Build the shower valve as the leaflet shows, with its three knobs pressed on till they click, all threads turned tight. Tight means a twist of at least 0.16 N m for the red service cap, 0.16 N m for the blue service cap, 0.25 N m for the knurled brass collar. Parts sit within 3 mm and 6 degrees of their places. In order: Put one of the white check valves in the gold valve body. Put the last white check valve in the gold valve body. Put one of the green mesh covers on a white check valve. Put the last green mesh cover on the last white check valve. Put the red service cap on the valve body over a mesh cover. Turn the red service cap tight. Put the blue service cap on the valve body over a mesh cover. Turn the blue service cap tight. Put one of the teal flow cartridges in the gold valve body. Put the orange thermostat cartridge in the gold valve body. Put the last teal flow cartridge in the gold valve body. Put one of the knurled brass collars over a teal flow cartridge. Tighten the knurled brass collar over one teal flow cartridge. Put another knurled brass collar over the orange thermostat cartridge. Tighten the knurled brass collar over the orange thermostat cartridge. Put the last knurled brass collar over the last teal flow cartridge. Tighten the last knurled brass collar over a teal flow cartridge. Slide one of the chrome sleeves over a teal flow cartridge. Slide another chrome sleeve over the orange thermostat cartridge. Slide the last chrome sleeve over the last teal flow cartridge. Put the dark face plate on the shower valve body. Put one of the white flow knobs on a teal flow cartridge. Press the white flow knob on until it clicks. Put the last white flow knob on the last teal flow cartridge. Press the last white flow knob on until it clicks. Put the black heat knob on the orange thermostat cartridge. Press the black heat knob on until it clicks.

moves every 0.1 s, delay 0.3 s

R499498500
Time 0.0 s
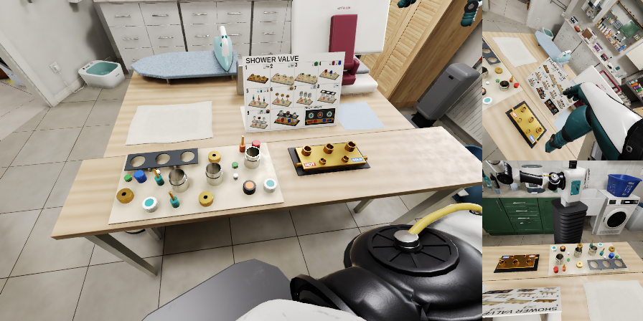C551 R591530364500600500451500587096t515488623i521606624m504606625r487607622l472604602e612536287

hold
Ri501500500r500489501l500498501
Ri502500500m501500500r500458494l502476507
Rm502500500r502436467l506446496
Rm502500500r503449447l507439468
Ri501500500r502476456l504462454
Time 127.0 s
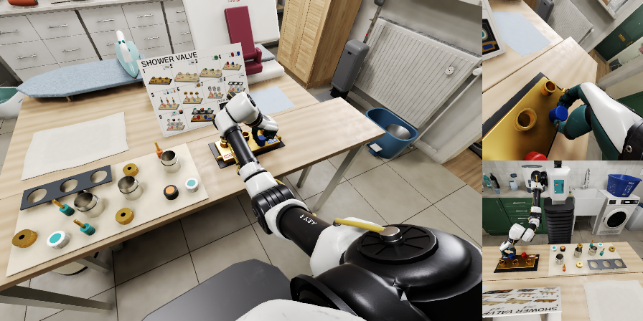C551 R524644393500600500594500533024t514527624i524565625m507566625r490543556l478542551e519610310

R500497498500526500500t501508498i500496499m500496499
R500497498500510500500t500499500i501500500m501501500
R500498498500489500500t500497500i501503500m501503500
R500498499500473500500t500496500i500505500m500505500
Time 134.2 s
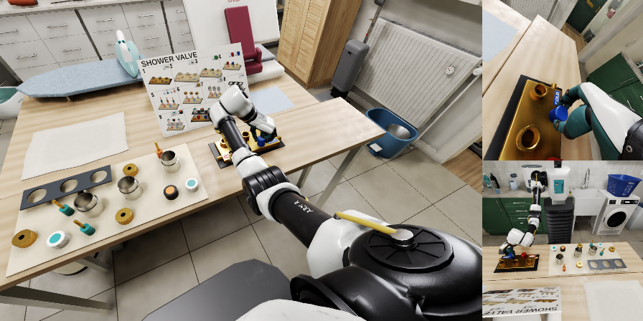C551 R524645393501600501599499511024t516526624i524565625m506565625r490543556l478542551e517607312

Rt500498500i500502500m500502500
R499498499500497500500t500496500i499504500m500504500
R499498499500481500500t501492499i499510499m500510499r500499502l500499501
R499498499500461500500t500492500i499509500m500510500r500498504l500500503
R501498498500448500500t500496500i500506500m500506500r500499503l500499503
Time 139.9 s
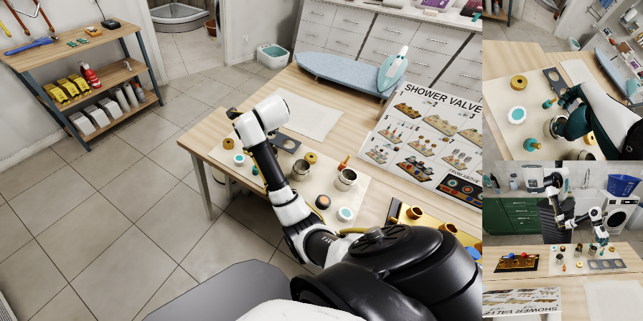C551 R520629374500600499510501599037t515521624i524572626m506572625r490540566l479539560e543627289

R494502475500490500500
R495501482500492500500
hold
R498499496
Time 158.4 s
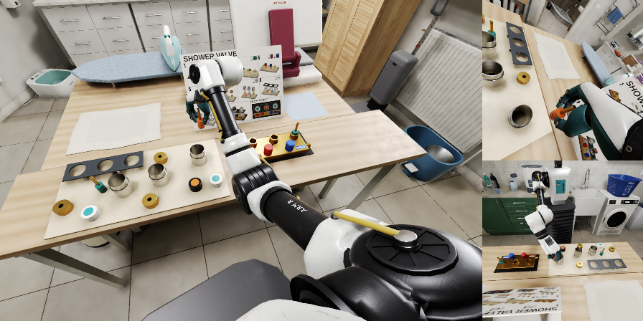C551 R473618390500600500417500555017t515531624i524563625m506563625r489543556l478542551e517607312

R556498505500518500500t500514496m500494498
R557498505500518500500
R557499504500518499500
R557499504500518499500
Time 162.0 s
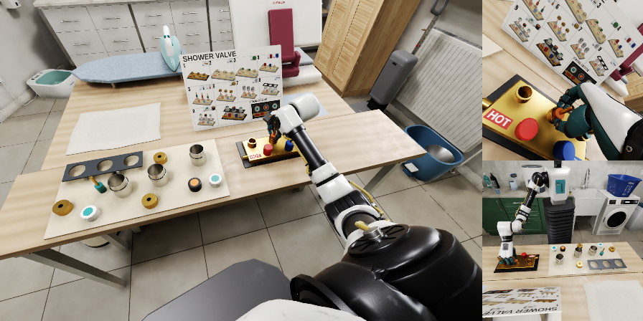C551 R536642397500600500470500595026t515527624i524568625m506568625r490543556l478542551e567614300

R469461493l501498505
R456470490r501498503
R447482488t501499500r501498504l501499503
R449491489r500499503
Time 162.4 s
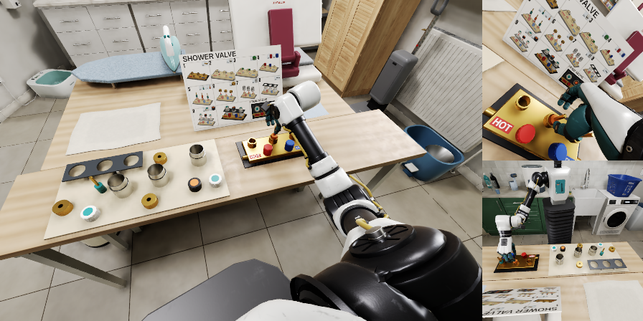C551 R530629396500600500470500595035t514523624i524572625m506572625r490541561l478540556e564613304

R460497491l500500501
R473498493r500501501l500500501
R487498496r500501501
hold
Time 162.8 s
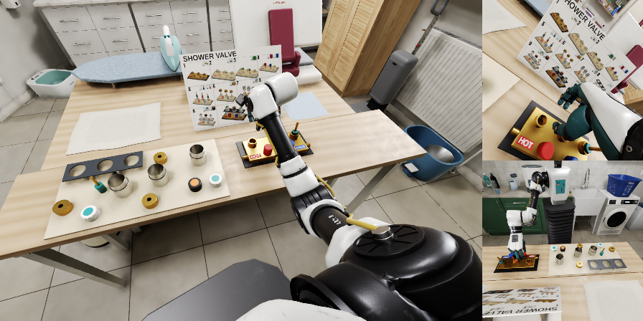C551 R512624392500600500470500595036t515522624i524573625m506572625r490539565l479539559e543617305

Rr500500501
hold
hold
B500500503
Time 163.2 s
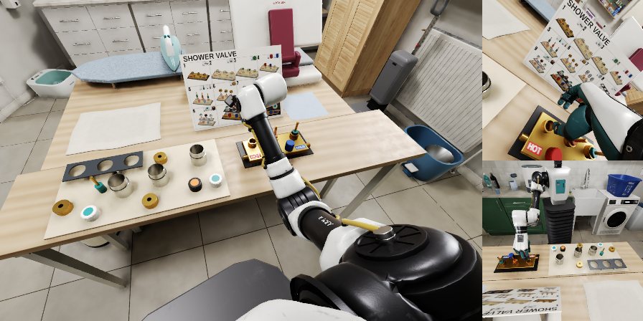C551 R509624391500600500470500595036t515522624i524573625m506572625r490540566l479539560e539618304

B500500512
B500500524
B500500538
B500500550
B500500560
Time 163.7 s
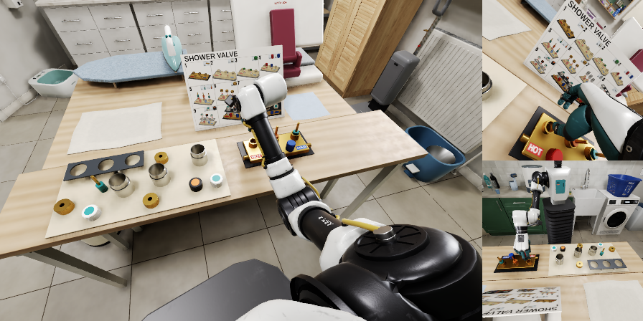C551 R509624391500600500470500595036t515522624i524573625m506572625r490540566l479539560e538618305

B500500569
B500500575
B500500578
B500500580
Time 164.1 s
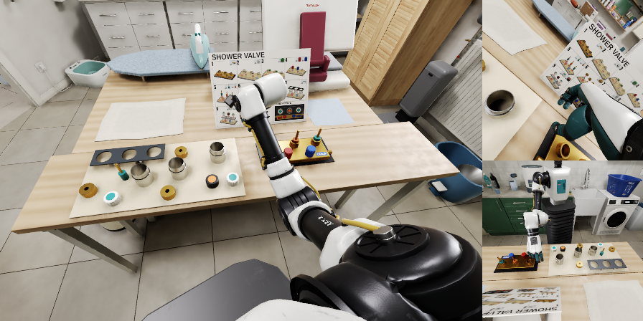C551 R509624391500600500470500595036t515522624i524573625m506572625r490540566l479539560e537618305

B500500580
B500500578
B500500573
B500500565
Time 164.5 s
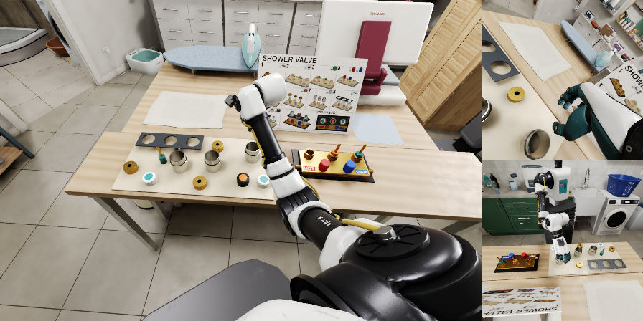C551 R509624391500600500470500595036t515522624i524573625m506572625r490540566l479539560e537618305

B500500557
B500500546
B500500533
B500500521
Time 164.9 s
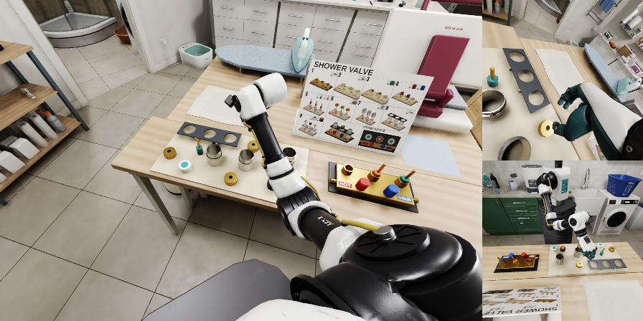C551 R509624391500600500470500595036t515522624i524573625m506572625r490540566l479539560e538618305

hold
hold
hold
hold
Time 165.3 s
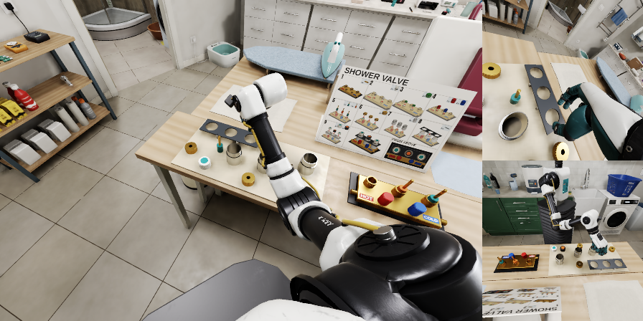C551 R509624391500600500470500595036t515522624i524573625m506572625r490540566l479539560e539618304

hold
R492499497
R483501495
R469504492
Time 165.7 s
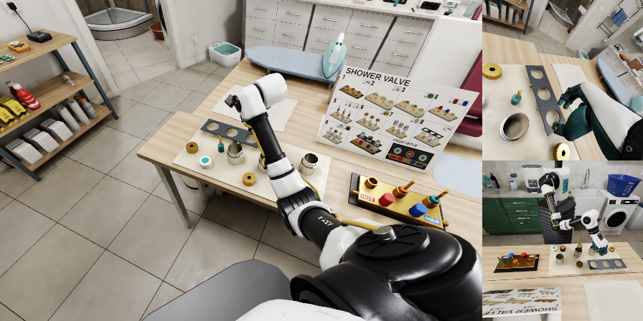C551 R509624391500600500470500595036t515522624i524573625m506572625r490540566l479539560e539618304

R458506491
R452508489
R453509489
R464509492
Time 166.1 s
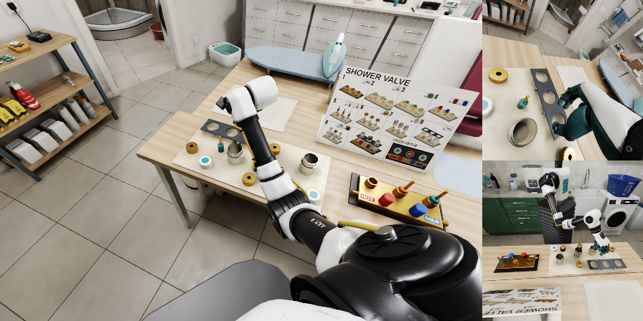C551 R499626389500600500470500595036t515522624i524573625m506572625r490540566l479539560e528619302

R478508495
R490505497
hold
hold
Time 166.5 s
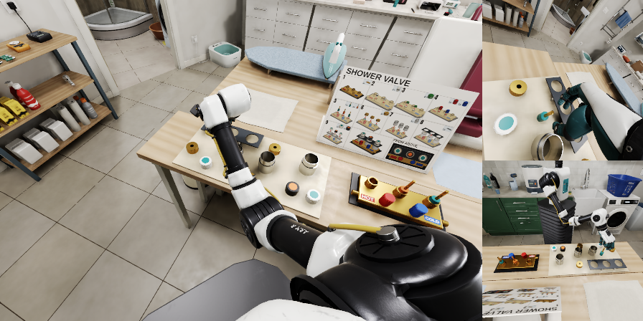C551 R485630387500600500470500595036t515522624i524573625m506572625r490540566l479539560e515619297

hold
R499504499
R499510499
R499520499
R499526500
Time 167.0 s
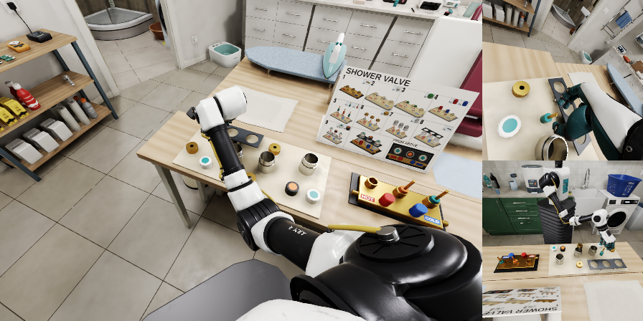C551 R484631386500600500470500595036t515522624i524573625m506572625r490540566l479539560e514619296

R499529500
R500526499
R500518499
R500513499
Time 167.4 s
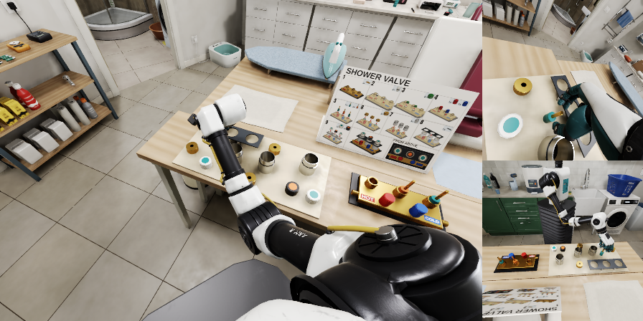C551 R484640387500600500470500595036t515522624i524573625m506572625r490540566l479539560e516621294

hold
R500501499
hold
Rt500511500i499489500m500488500
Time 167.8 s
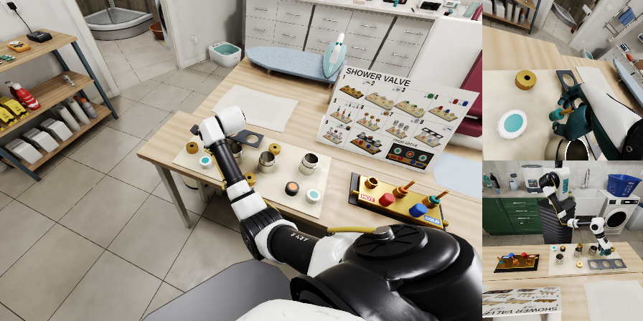C551 R484647387500600500470500595036t515522624i524573625m506572625r490540566l479539560e517622292

hold
Rt500510500i500489500m500493500
Rt500503499i500499499m500499499r500500499
Rt501509497i499498499m500497498r500500498l500501498
Rt501513496i499496498m500494497r500500497l501500497
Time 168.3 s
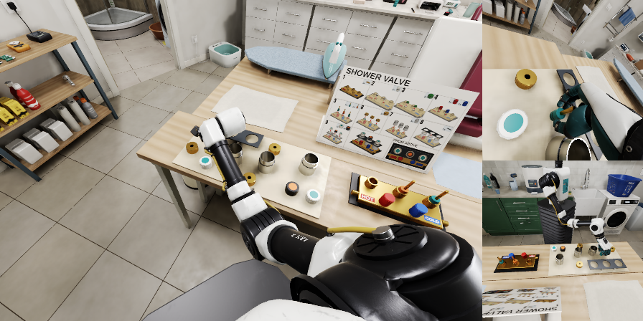C551 R484647387500600500470500595020t515529624i524564625m506563626r490540566l479539560e517622292

Rt501509498i499496499m500495498r500500497l501500497
Rt500509498i499494499m500494498r500500497l501501497
Rr500500497l501500498
Rt500510497r500500497l500500498
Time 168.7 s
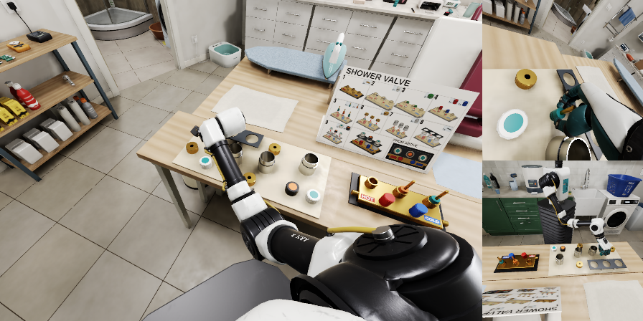C551 R484647387500600500470500595018t516531624i524564625m506564625r490540564l479539557e517622292

Rr500500497l500500498
R499497498
R499491498r500501498l500501498
R499481499
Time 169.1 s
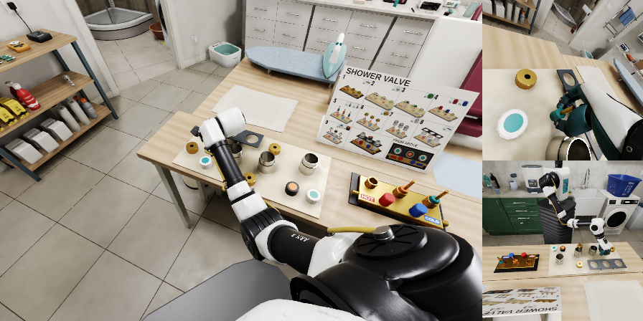C551 R484647387500600500470500595018t515531624i523563626m507563625r491540560l479540555e517622292

R500466499
R501454499r499501498l500501499
R506445500500498500500
R514444501500496500500t501511497i499494498r499501499l500501499
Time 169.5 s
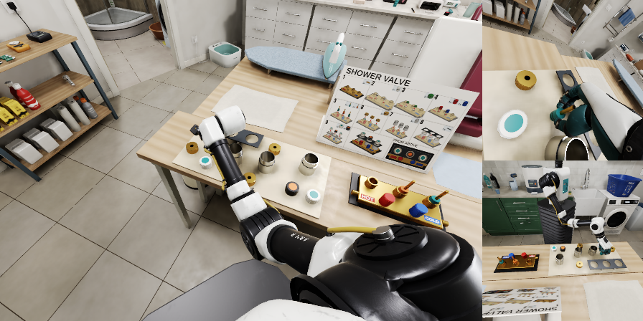C551 R484643387500600500470500595018t515531624i523563626m507563625r491541558l479541552e516621293

R527454503500493499500r500502499
R536468503500491499500t501510497i499495498
R535483503500491500500
R526492502500492500500
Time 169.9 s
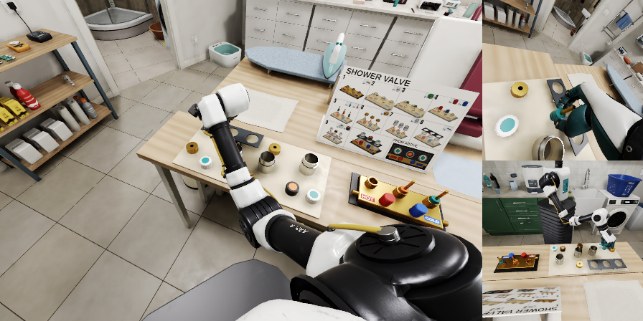C551 R487624387500600500466500594018t515531624i523563625m507563625r490541556l478542551e518617301

R513498500
hold
hold
hold
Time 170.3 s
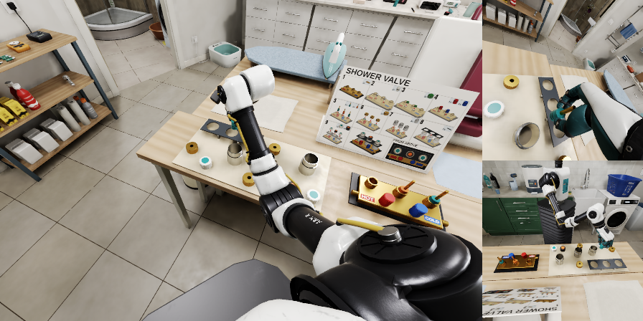C551 R499618389500600500456500590018t515531624i523563625m507563625r490543556l478542551e531616306

hold
hold
hold
R501498499
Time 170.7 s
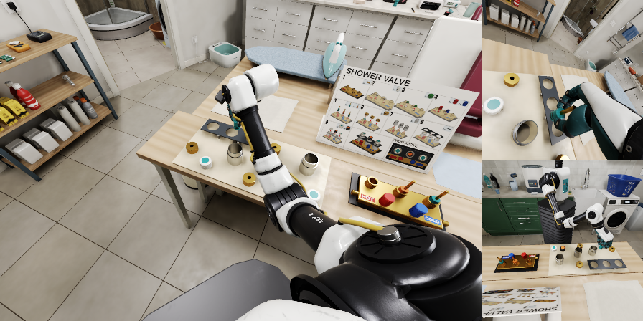C551 R499618389500600500456500590018t515531624i523563625m507563625r490543556l478542551e531616306

hold
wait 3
B500500494
B500500482
B500500468
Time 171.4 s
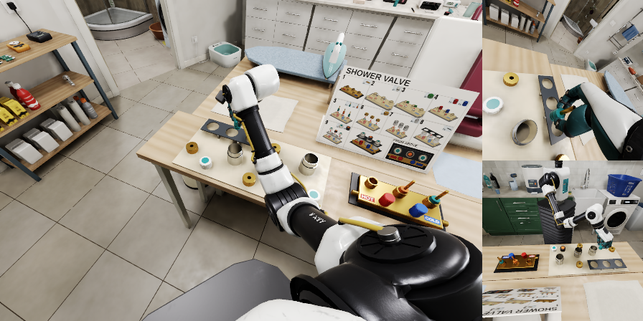C551 R500618389500600500456500590018t515531624i523563625m507563625r490543556l478542551e531616306

B500500456
B500500445
B500500436
B500500428
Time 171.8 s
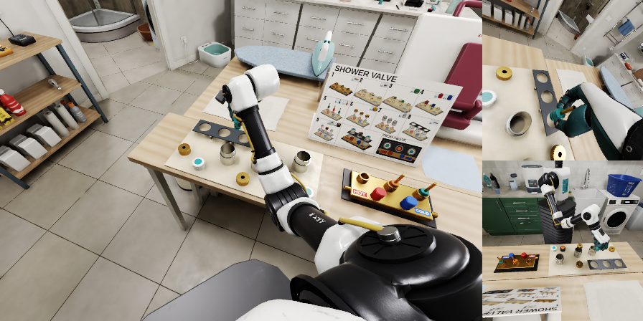C551 R500618389500600500456500590018t515531624i523563625m507563625r490543556l478542551e532616306

B500500422
B500500419
B500500419
B500500419
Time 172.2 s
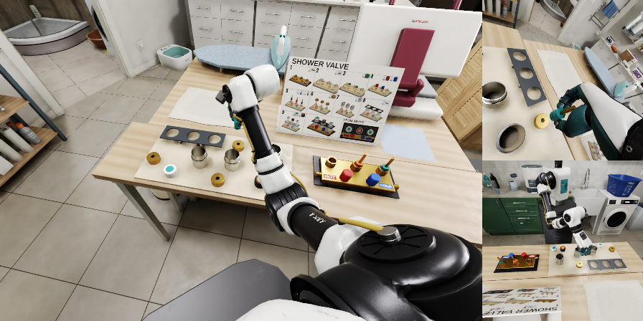C551 R500618389500600500456500590018t515531624i523563625m507563625r490543556l478542551e532616306

B500500423
R499498499500500500500 B500500430
B500500438
B500500449
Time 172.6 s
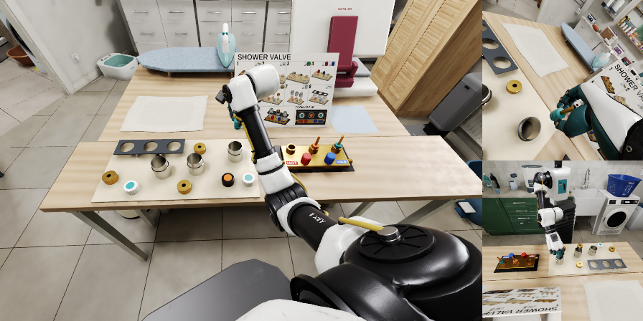C551 R500618389500600500456500590018t515531624i523563625m507563625r490543556l478542551e531616306

B500500461
B500500473
B500500486
hold
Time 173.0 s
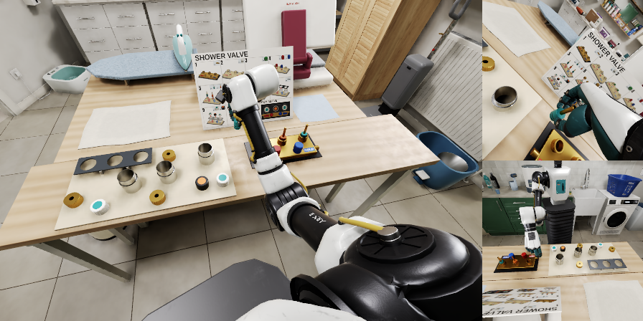C551 R500618389500600500456500590018t515531624i523563625m507563625r490543556l478542551e531616306

hold
R506498499500498500500 B500500500
R513499499500496500500
R526504501500492500500
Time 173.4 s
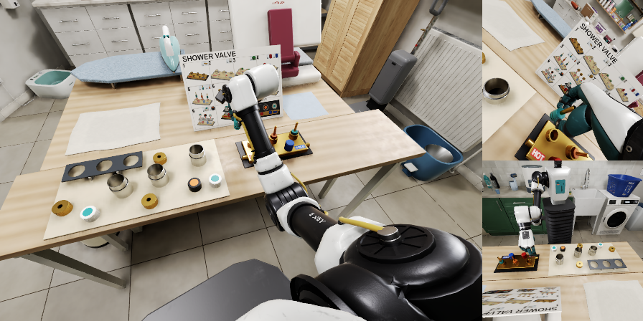C551 R500618389500600500456500590018t515531624i523563625m507563625r490543556l478542551e531616306

R533512503500490500500
R531524503500491500500t500511497i500495499
R521533501500494500500t500510497
R509531499500497500500t500511497m499494498
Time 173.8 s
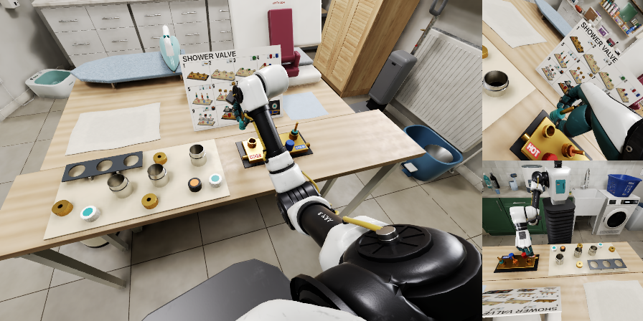C551 R508621390500600500448500585018t515531624i523563625m507563625r490543556l478542551e544615307

R502522499t500510497
R499509499
R500503499m500495498
hold
